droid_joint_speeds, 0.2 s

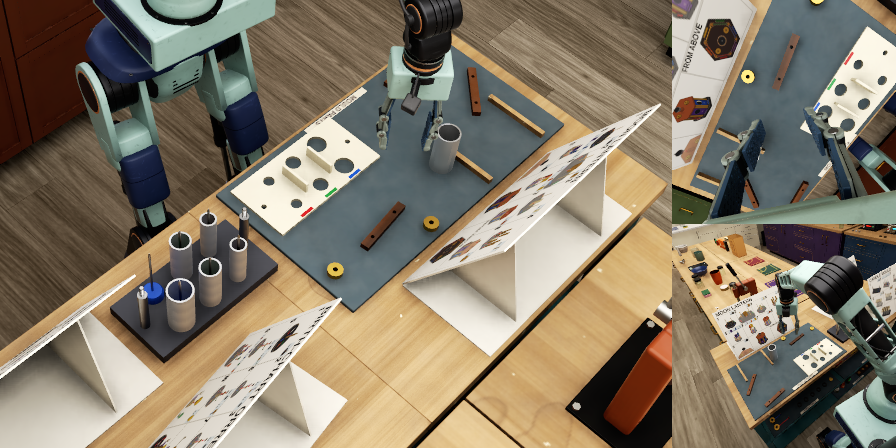R joints -50 36 -51 96 31 63 27, 522 116 166, 0 0 -100, -60 -80 0, 59. Torso joints 406. Base. Camera 1296 -801 1539, -41 42 -81, 62 78 9

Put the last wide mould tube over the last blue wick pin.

[-0.25, 0.16, 0.13, -0.23, 0.04, 0.04, 0.45, 0.57, 0.000, 0.000, 0.000, 0.00]
